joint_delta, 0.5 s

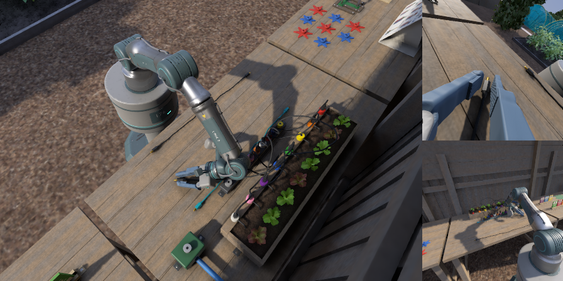R joints 4 59 70 -40 98 -44, 560 -192 30, -63 -59 -50, -73 67 14, 19. Torso joints 66. Base. Camera 944 -373 987, -38 34 -86, 68 73 -1

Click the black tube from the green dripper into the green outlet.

R500512498500491507500
